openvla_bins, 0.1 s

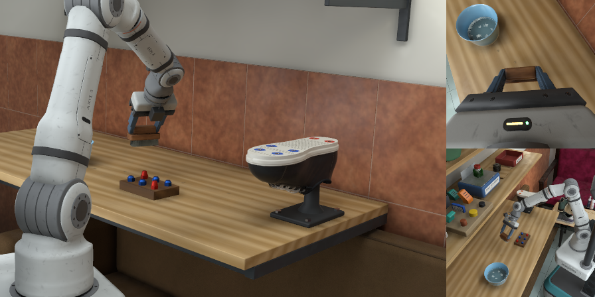R -211 -56 1841, -33 62 72, 89 -6 46, 63. Base. Camera 478, 4 -98 -21

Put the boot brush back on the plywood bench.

117 132 141 130 116 124 123 128 128 128
